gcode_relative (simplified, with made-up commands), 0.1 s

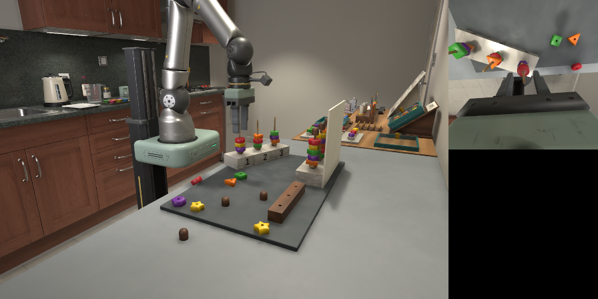R 383 -118 131, 0 0 -100, -3 -100 0, 42. Base. Camera 761 -892 314, -47 84 -28, 87 49 -2

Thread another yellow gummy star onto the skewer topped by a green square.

G91 G1 X5.6 Y-8.9 Z17.3 A0.0 B0.0 C0.3 S42.4
